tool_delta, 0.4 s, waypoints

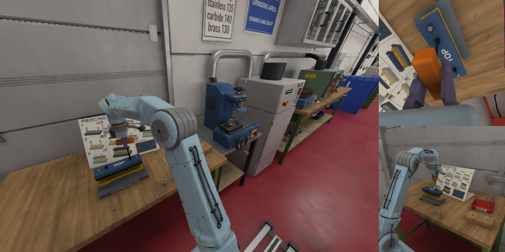R -304 363 486, 0 100 1, 32 1 -95, 21. Base. Camera 585, 0 48 88, 100 0 0

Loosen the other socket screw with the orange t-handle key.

R506498501500500442479 B500500500
